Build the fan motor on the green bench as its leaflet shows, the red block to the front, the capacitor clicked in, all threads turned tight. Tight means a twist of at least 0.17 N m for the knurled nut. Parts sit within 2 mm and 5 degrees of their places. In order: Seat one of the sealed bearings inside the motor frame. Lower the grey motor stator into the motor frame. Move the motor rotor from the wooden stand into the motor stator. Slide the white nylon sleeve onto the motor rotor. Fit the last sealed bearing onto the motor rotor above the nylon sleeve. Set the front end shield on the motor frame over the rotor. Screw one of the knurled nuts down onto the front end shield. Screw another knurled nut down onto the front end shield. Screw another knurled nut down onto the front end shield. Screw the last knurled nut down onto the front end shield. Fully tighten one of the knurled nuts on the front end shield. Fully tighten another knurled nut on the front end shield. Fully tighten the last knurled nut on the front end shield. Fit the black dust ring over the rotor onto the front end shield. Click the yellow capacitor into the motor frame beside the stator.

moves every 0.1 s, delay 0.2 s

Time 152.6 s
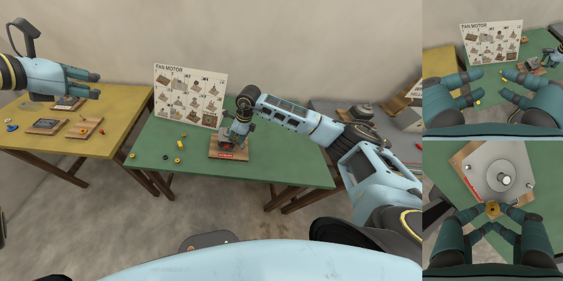C552 R534625350500600500567500574019t519483630i519517631m481505627r481494627e595573304 L428551341535557574590500457024t519520609i519480609m481480609r481520609e388579256

R487499496500581500500t500507498i500487495m500499500r500500501
R488499498500574500500t500506499i500489497m500502501r500498501
R490500500500560500500t500504499i500493498m500502501r500498501
R496500499500525500500t500502499i500497499m500501500r500500499
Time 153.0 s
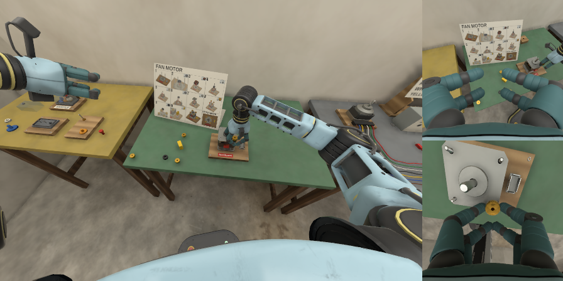C552 R530625349500600500599500486020t518482631i519518631m481507628r481492628e592578304 L428551341535557574590500457024t519520609i519480609m481480609r481520609e388579256

R502500498500487500500t500499499i500501499
R507499497500454500500t500497500i500503500m500502500r500498500
R511499498500434500500t500496500i500503500m500503500r500497500
R513499500500424500500r500497500
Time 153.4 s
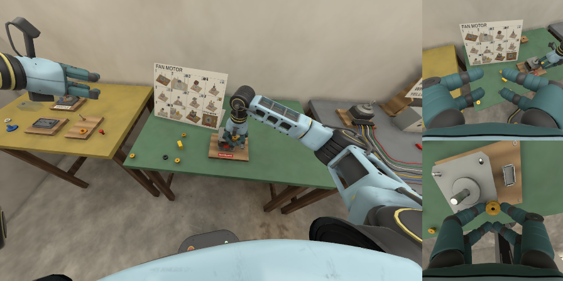C552 R529625349500600500596500473022t518481630i519520631m481508628r481492627e591578304 L428551341535557574590500457024t519520609i519480609m481480609r481520609e388579256

R513500503500420500500t500499500m500504500r500496500
R512500506500419500500m500508502r500492502
R510500508500418500500m500509503r500491503
R508499510500418500500t500500501m500509503r500492503
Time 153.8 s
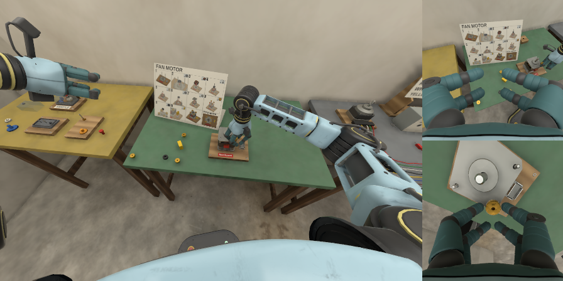C552 R533625350500600500581500559028t518478630i519522631m481512628r481487628e595574304 L428551341535557574590500457024t519520609i519480609m481480609r481520609e388579256

R506499511500419500500t500504501i500495500m500502502r500498502
R503499511500425500500r500501501
R501499509500437500500t500508497i500487496m500487496r500512496
R500500503500472500500t500516492i500474488m500474488r500525488
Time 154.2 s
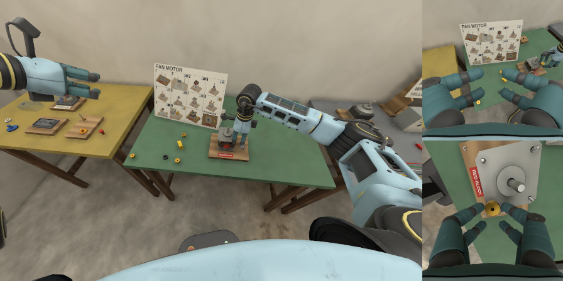C552 R535625353500600500518500598025t518480631i519521631m481519631r481481631e595572305 L428551341535557574590500457024t519520609i519480609m481480609r481520609e388579256

R501499497500510500500t500511495i500482493m500483493r500516493
R501499492500544500500t500507498i500488496m500495498r500504499
R499498489500565500500t500507498i500487495m500498499r500502500
R497499487500575500500t500508497i500486494m500497498r500503499e499511496
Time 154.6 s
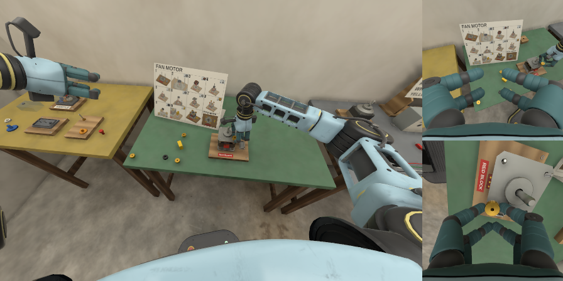C552 R535625354500600500491500600019t519482630i519517630m481505627r481494626e595570306 L428551341535557574590500457024t519520609i519480609m481480609r481520609e388579256

R494499487500580500500t500510496i500485494m500495498r500505498
R492499489500581500500t500510497i500486495m500496499
R490499491501582500500
R488499493501582500500i500485495m500495499
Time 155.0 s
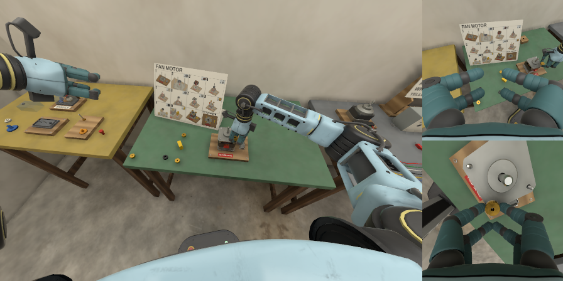C552 R533625350500600500572500569019t518482630i519518631m481506627r481493627e594574304 L428551341535557574590500457024t519520609i519480609m481480609r481520609e388579256

R487499496501581500500
R488499498500576501500t500507498i500487496m500498499r500502500
R490499500500564501500t500504499i500491497m500499499r500501500
R495499499500529500500t500502500i500497499m500500499r500501500
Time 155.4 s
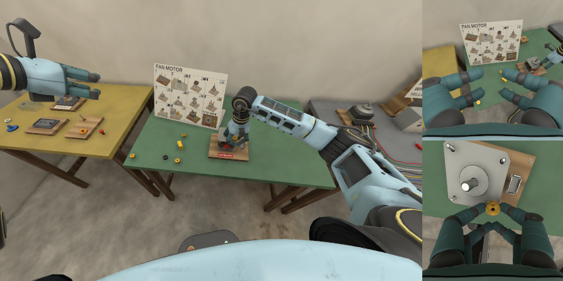C552 R530625349500600500599500490019t518483630i519518631m481506628r481493627e592577304 L428551341535557574590500457024t519520609i519480609m481480609r481520609e388579256

R502499498500490500500t500499500i500501500m500501500r500499500
R507499497500455500500t500497500i500503500m500503500r500497500
R511499498500434500500t500496500i500503500m500504501r500496500
R513499500500424500500
